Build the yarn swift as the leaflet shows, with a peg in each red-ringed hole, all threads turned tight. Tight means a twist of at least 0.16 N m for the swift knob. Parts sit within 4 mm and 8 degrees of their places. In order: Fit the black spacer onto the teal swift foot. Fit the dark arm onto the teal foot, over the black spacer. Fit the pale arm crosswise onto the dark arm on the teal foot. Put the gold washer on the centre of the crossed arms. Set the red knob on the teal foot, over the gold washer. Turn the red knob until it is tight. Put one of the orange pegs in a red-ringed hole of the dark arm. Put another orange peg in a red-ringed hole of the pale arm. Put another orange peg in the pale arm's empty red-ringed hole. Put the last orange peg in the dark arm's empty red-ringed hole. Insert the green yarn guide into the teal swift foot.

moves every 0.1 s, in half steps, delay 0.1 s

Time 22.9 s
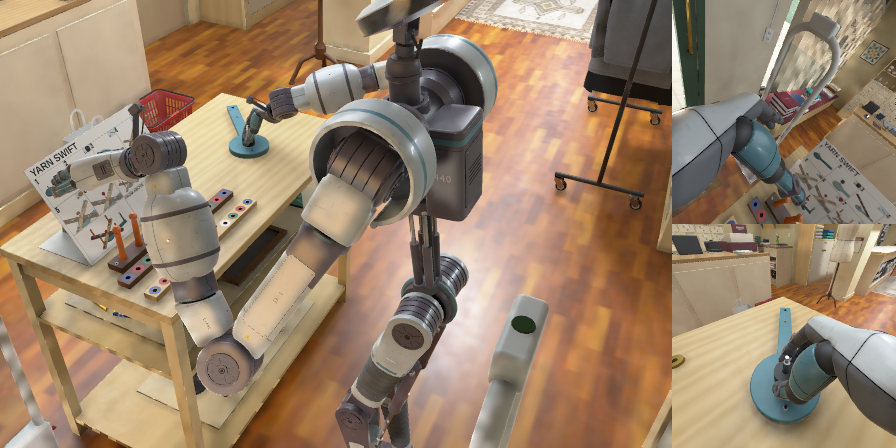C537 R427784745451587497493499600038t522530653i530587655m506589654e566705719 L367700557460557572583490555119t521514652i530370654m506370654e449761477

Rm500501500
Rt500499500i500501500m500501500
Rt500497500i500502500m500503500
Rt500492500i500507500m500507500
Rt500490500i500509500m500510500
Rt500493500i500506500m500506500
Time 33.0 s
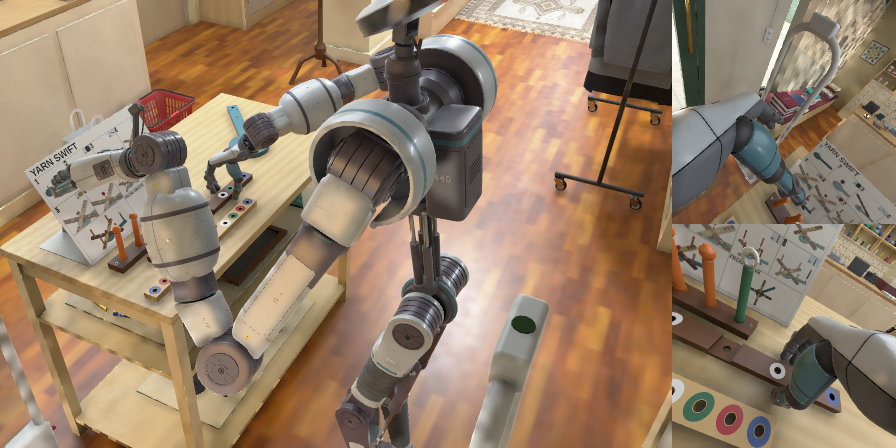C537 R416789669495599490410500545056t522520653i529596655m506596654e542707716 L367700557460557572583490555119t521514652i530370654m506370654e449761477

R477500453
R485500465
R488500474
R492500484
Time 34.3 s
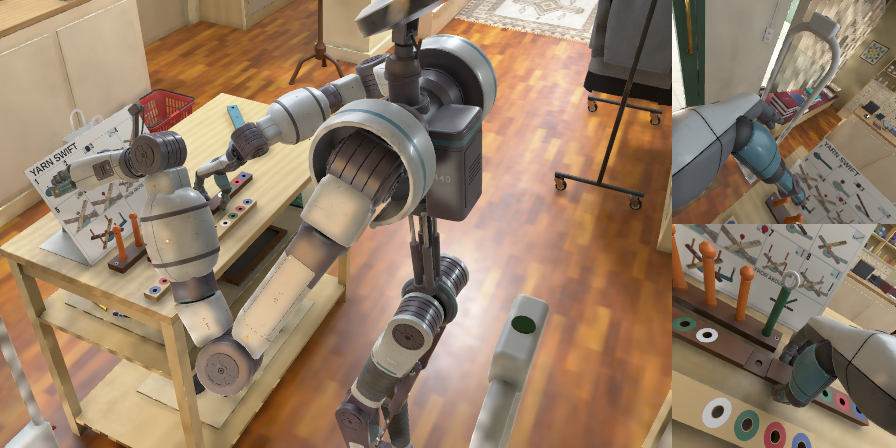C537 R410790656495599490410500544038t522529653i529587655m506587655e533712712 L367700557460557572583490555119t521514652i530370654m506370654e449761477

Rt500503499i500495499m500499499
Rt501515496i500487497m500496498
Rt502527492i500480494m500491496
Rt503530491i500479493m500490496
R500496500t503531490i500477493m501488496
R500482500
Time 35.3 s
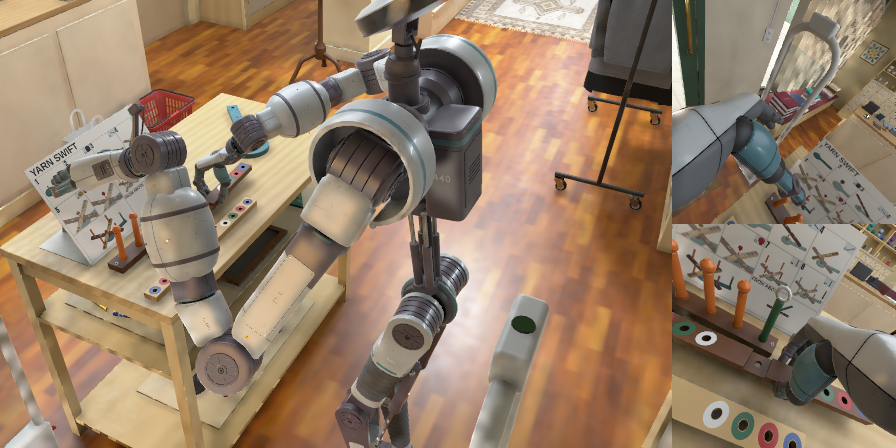C537 R411780658495599490410500543034t522530653i530584655m506585654e534706714 L366700557460557572583490555119t521514652i530370654m506370654e449761477

R525428565
R532432584499498498500e563446531
R535436592498496501500e569444530
R537446595e574448527
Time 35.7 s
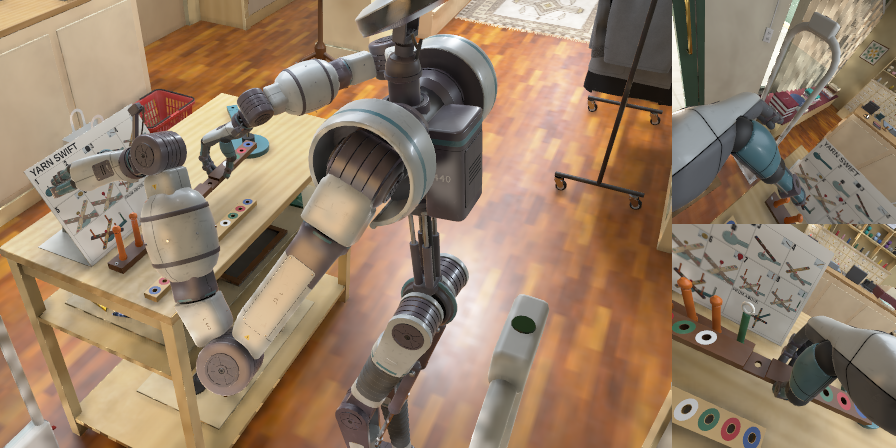C537 R416768671495599490409500542034t522530653i530584655m506585654e542699718 L367700557460557572583490555119t521514652i530370654m506370654e449761477

R539452596e574456519
R539450596e573458515
R542454596497498499500e571460512
R542462599e567466509
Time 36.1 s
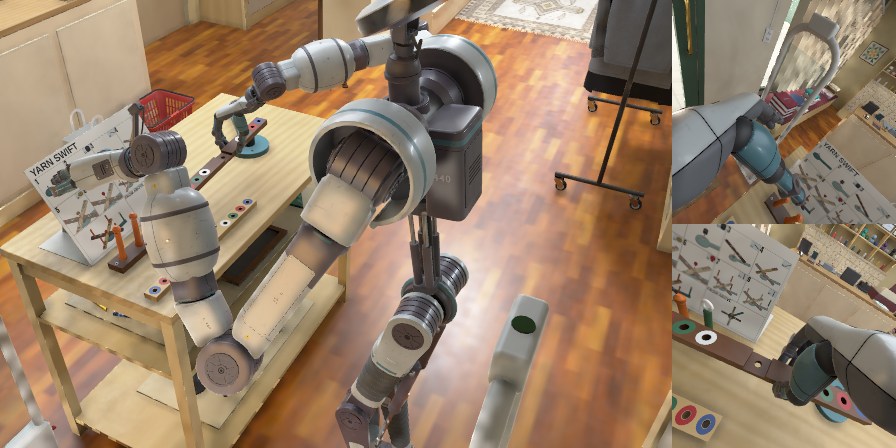C537 R423758690495599490409499541034t522530653i530584655m506585654e557689723 L367700557460557572583490555119t521514652i530370654m506370654e449761477

R538466601498500501500e563470505
R533470605498502501500e556474502
R530476607e546478502
R525488610497502499500e533486500
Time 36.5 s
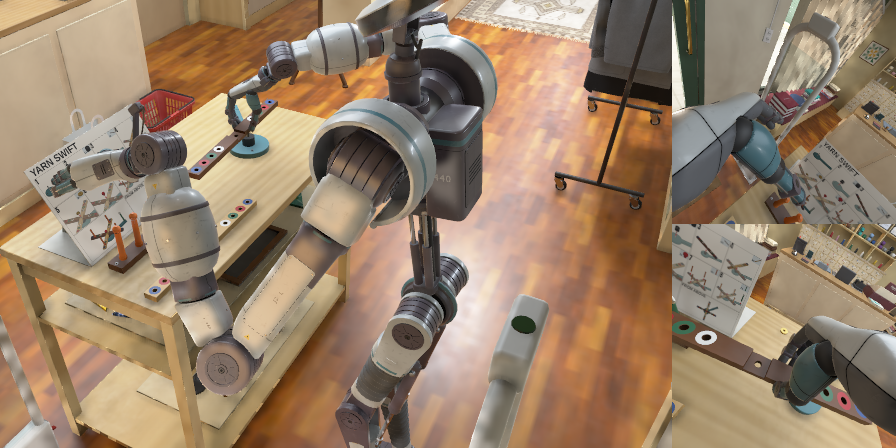C537 R431751711494599488409500541034t522530653i530584655m506585654e570683724 L367700557460557572583490555119t521514652i530370654m506370654e449761477

R517496612498502501500e522492500
R508502613497504502500e509496499
R505514613e496502500
R499522610498504501500e486508500
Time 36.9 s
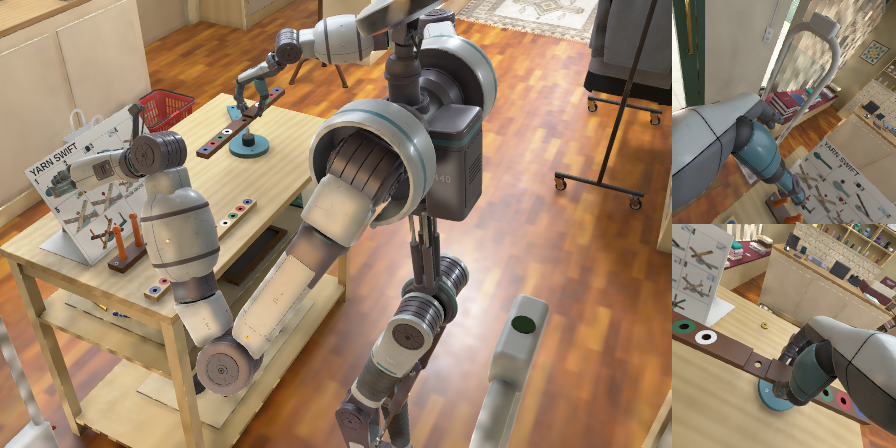C537 R434751734494599486409500543034t522530653i530584655m506585654e575681724 L367700557460557572583489555119t521514652i530370654m506370654e449761477

R495532605e476514499
R492544588499502503500e471518499
R493552568499502503500
R495552536
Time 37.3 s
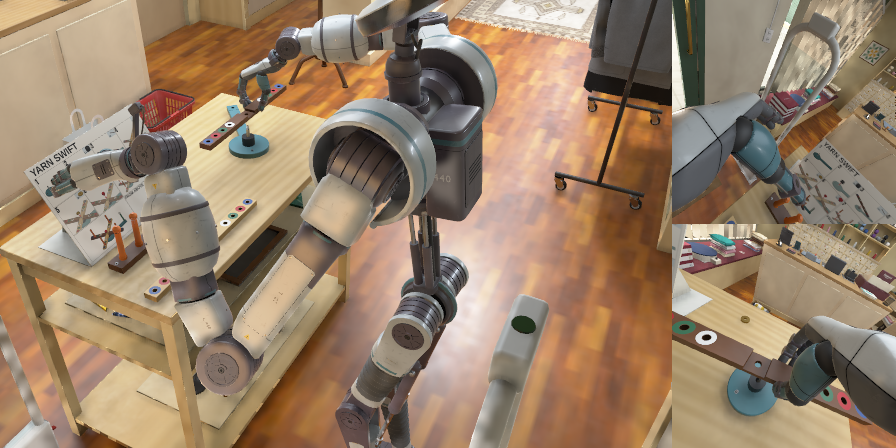C537 R433758754493599485410500544034t522530653i530584655m506585654e570683724 L367700557460557572583490555119t521514652i530370654m506370654e449761477

R497538514
R500520500
hold
hold
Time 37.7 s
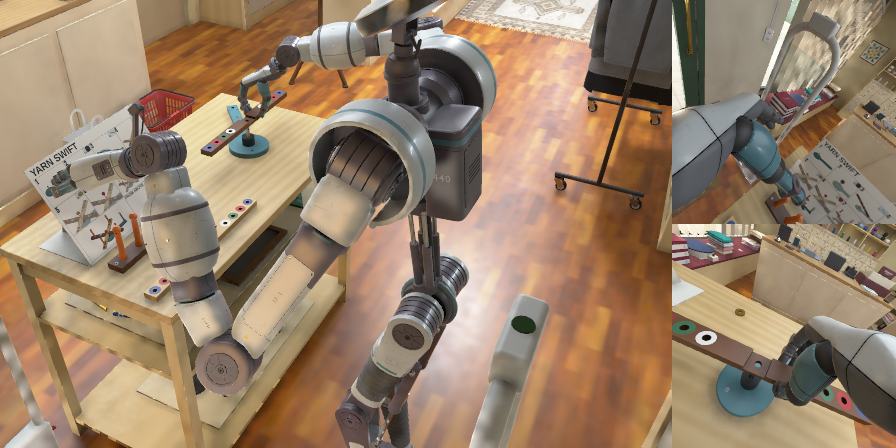C537 R432765757492599486410500544034t522530653i530584655m506585654e567687724 L367700557460557572583490555119t521514652i530370654m506370654e449761477

hold
R500512500500502500500
R502524499501502497500
R502528499
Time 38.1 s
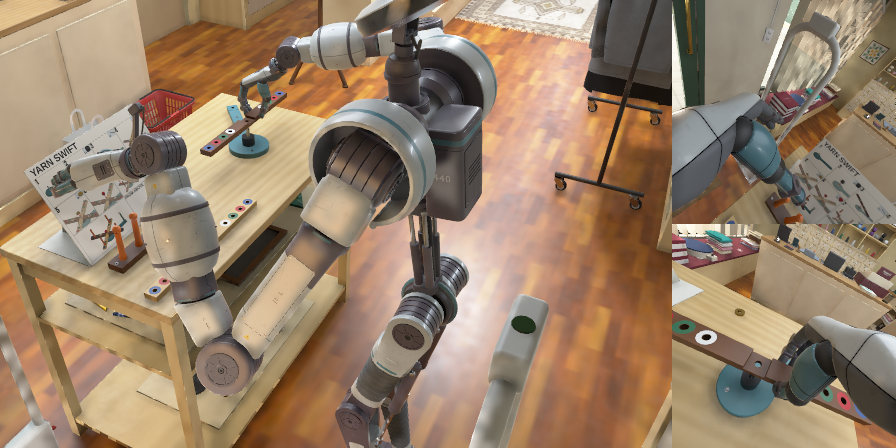C537 R432768757493599486411500545034t522530653i530584655m506585654e567688724 L367700557460557572583490555119t521514652i530370654m506370654e449761477

R499524498
R500520500
R502516499
Rt504531490i499478493
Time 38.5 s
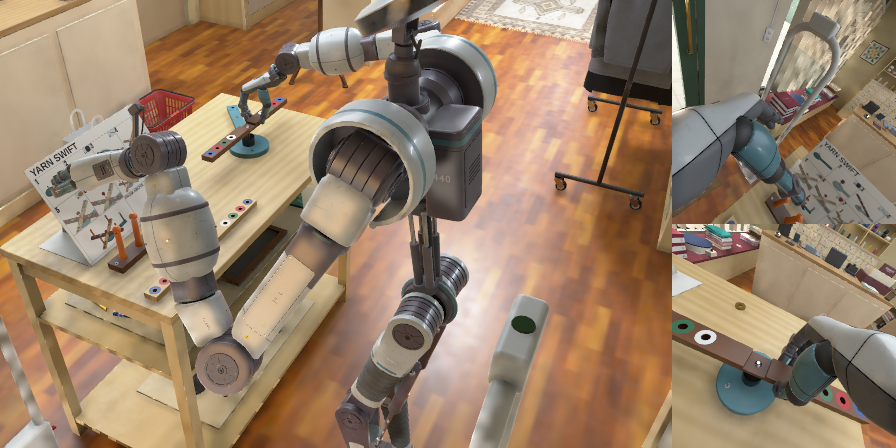C537 R432772757494599486411501545034t522530653i530584655m506585654e566689723 L367700557460557572583490555119t521514652i530370654m506370654e449761477

R500502500
hold
hold
R500512500
R500526500
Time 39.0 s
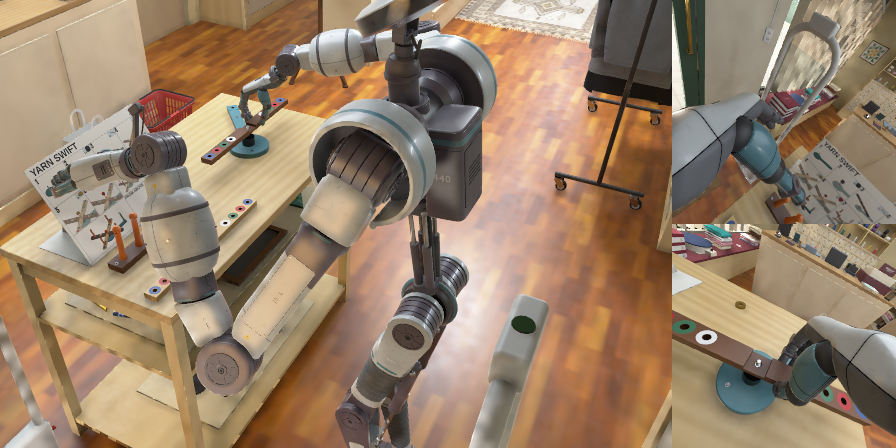C537 R432773757494599486411500545034t522530653i530584655m506585654e566690723 L367700557460557572583490555119t521514652i530370654m506370654e449761477

R500530500
R500522500
hold
R500502500
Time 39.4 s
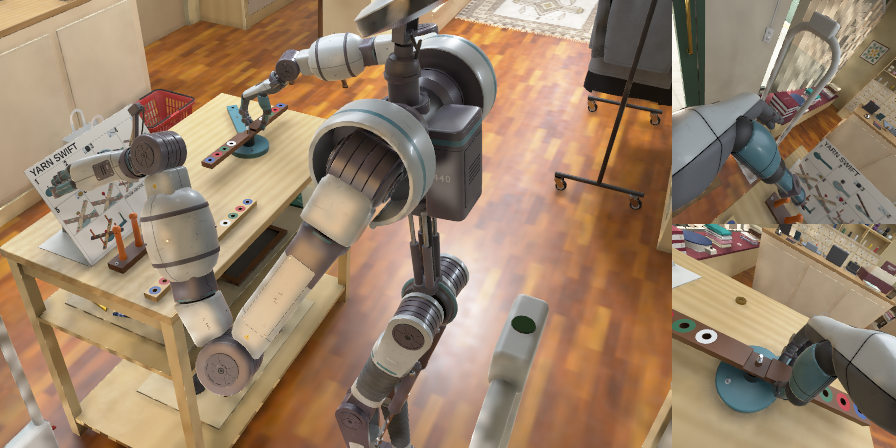C537 R432778757494599486411501545034t522530653i530584655m506585654e565692723 L367700557460557572583490555119t521514652i530370654m506370654e449761477

hold
hold
hold
hold
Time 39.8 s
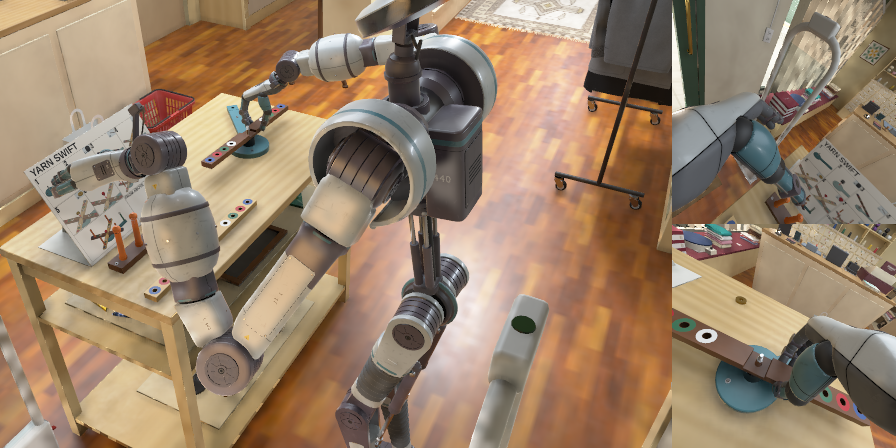C537 R432778757493599486411500545034t522530653i530584655m506585654e565692723 L367700557460557572583490555119t521514652i530370654m506370654e449761477

R500502500t503524493i499483495m500492497
Rt501508499i500494499m500497500
Rt500499500i500501500m500501500
hold
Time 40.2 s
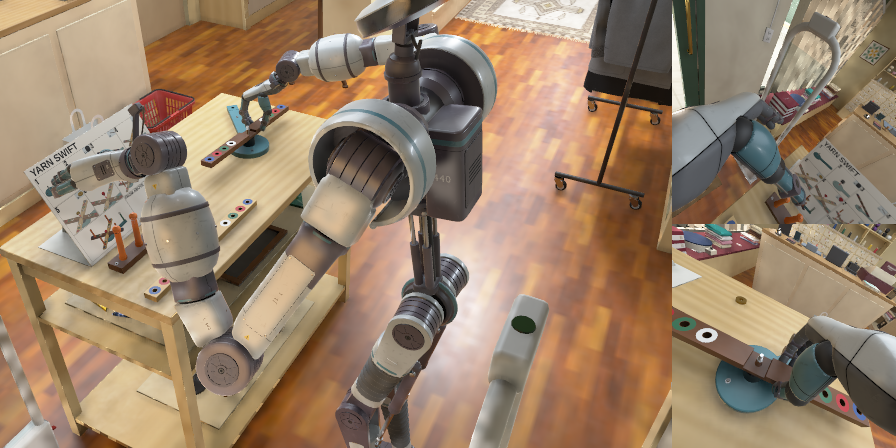C537 R432778757493599486411500545035t522529653i530585655m506585655e565692723 L367700557460557572583490555119t521514652i530370654m506370654e449761477

Ri500501500m500501500
Rt500500499i500501500m500501500
Rt500498500i500503500m500503500
Rt500494500i500507500m500507500
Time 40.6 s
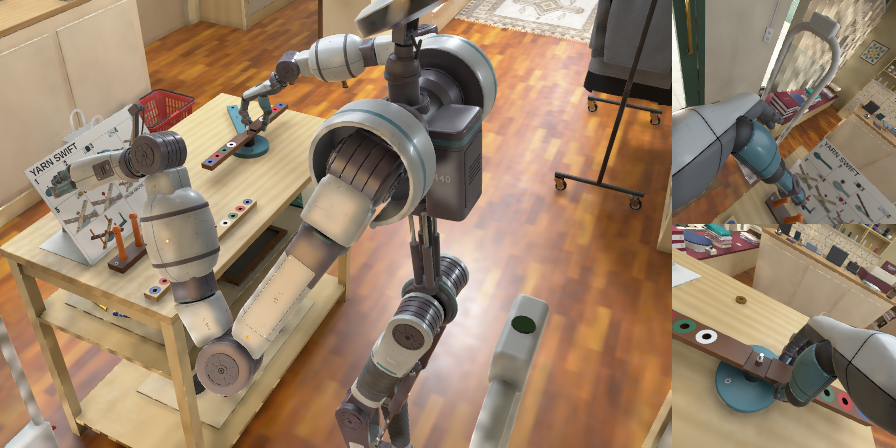C537 R432778757493599486411500545040t522527653i530587655m506587655e565692723 L367700557460557572583489555119t521514652i530370654m506370654e449761477

Rt500491501i500510500m500509500
Rt500493501i500507500
Rt500497500
hold
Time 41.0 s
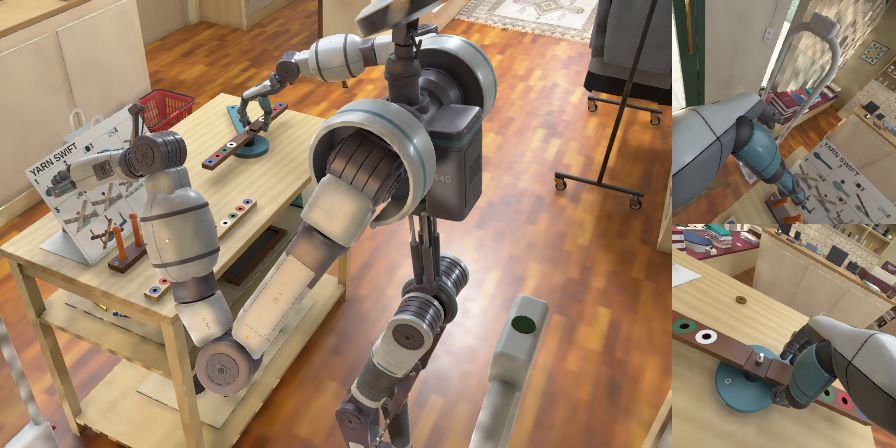C537 R432778757493599486411500545056t522520653i530596655m506596655e565692723 L367700557460557572583490555119t521514652i530370654m506370654e449761477

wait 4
R500496500
R500480500
R498462497e507478503
R494448480
R490444459
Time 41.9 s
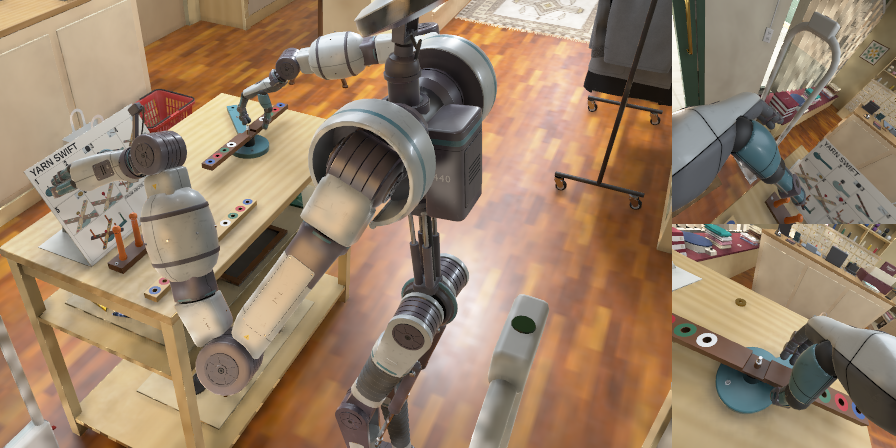C537 R432773756493599486411500545056t522520653i530596655m506596655e566688723 L367700557460557572583490555119t521514652i530370654m506370654e449761477

R485448431502500499500
R479450411
R476456399
R477462396e495488503
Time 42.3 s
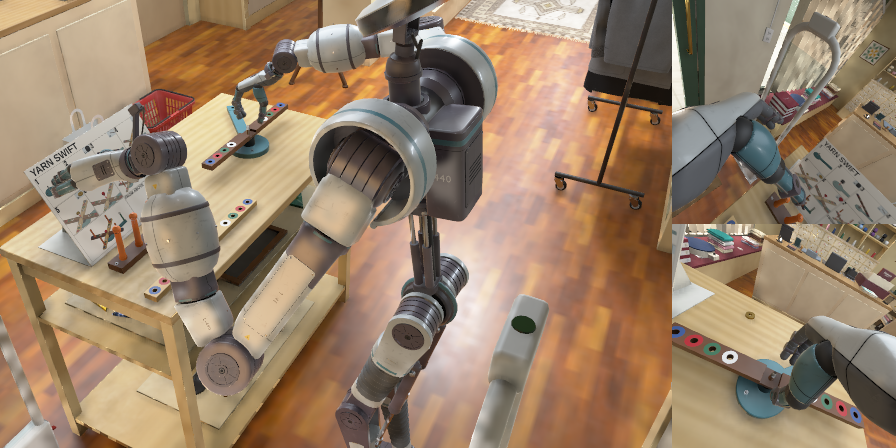C537 R429763742493599487411500545056t522520653i530596655m506596655e568686724 L367700557460557572583490555119t521514652i530370654m506370654e449761477

R479468395e489490502
R480472394e484494501
R482474393500498500500
R484484389
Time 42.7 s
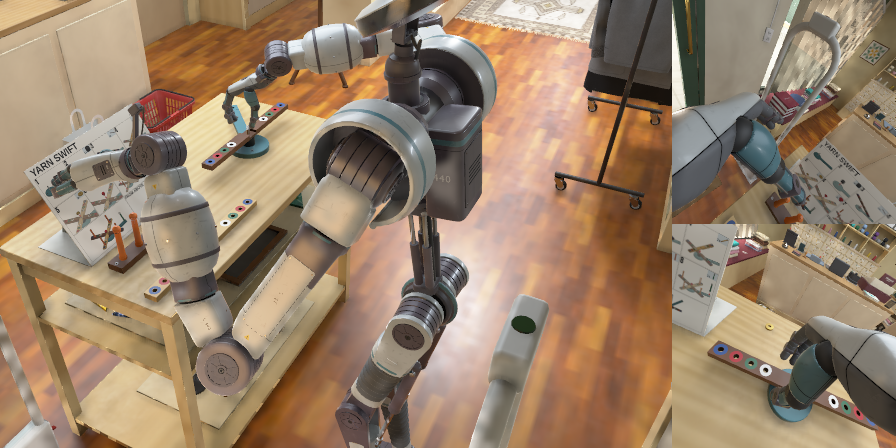C537 R425756720493599488411500545056t522520653i530596655m506596655e565684724 L367700557460557572583490555119t521514652i530370654m506370654e449761477

R489496389
R490502390501500497500
R494514390e465514496
R496522389e462516496
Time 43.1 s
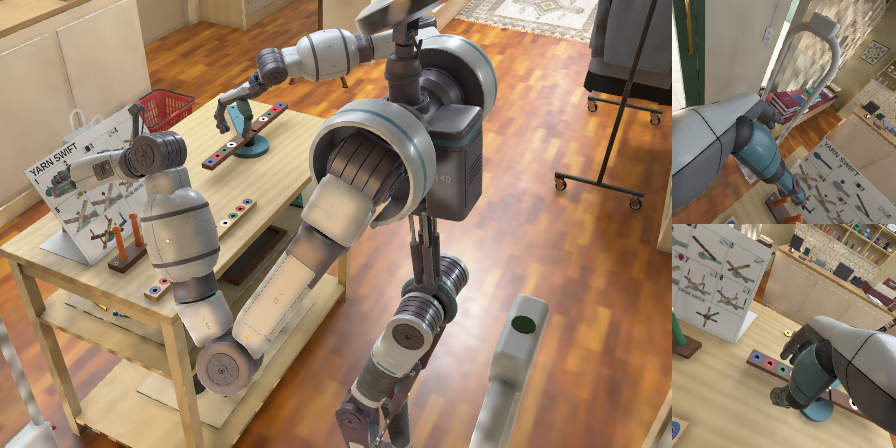C537 R423755698494599488411500545056t522520653i530596655m506596655e559687723 L367700557460557572583490555119t521514652i530370654m506370654e449761477

R497526391500498500500e460522492
R495526392e456528490
R495528392e449530487
R495528392502500499500
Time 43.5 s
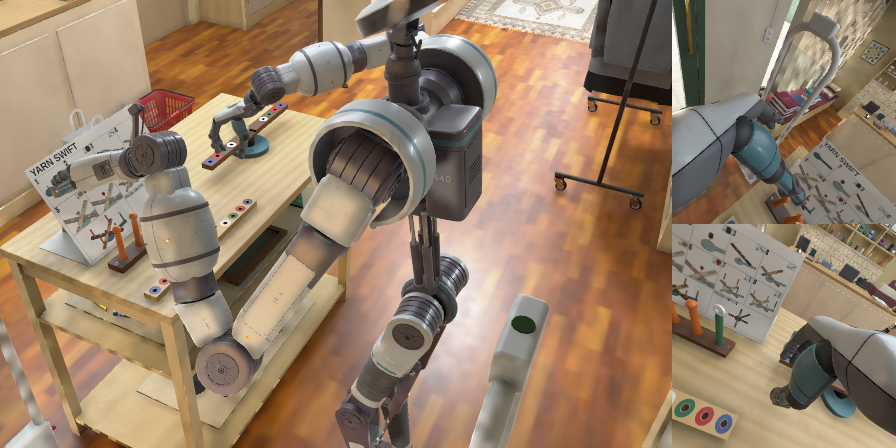C537 R422759678494599489410500544056t522520653i530596655m506596655e553691722 L367700557460557572583490555119t521514652i530370654m506370654e449761477

R492526391
R491524389
R491526392e432536475
R491526392e429534470
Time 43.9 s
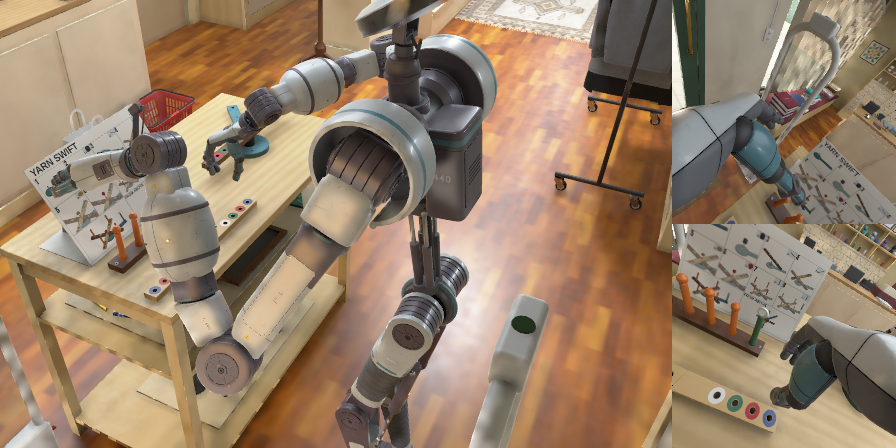C537 R421765656495599490410500544056t522520653i530596655m506596655e541699718 L367700557460557572583490555119t521514652i530370654m506370654e449761477

R489526393e425538464
R491528392e427542459
R493534403e434542459
R492532420
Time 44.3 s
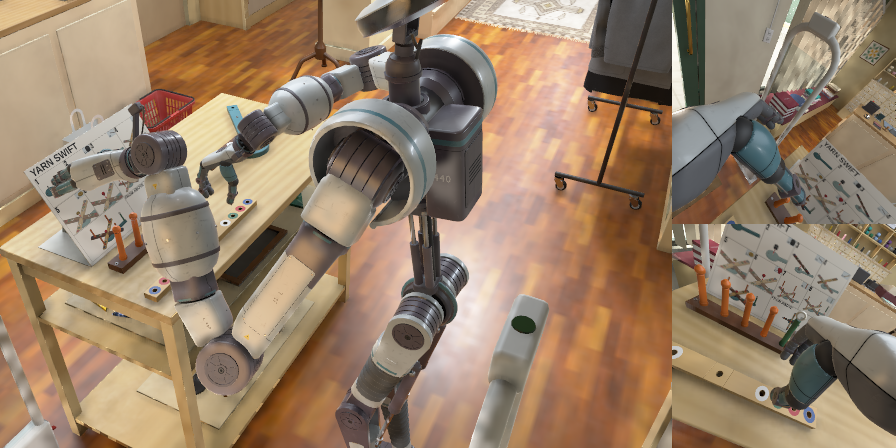C537 R419771634495599490410500544056t522520653i530596655m506596655e527707712 L367700557460557572583490555119t521514652i530370654m506370654e449761477

R494534449
R497532473502498499500
R499520491
R499506498500500500500
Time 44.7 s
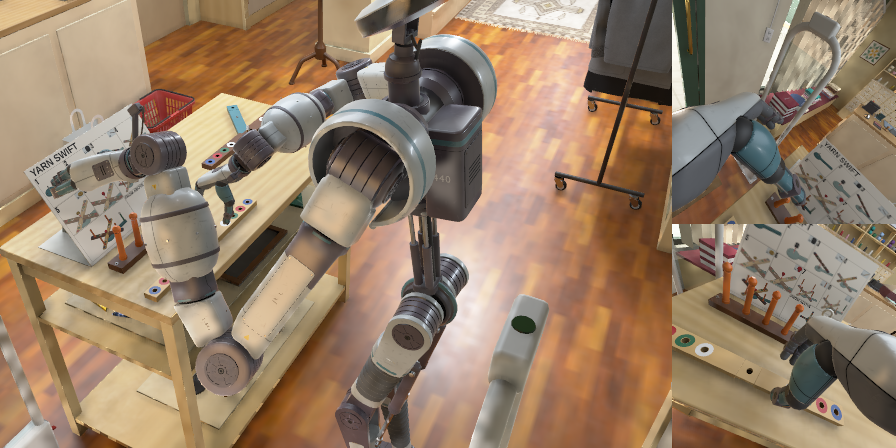C537 R418778622496599490410500544056t522520653i530596655m506596655e518714705 L367700557460557572583490555119t521514652i530370654m506370654e449761477

hold
hold
R499520498
R500538496
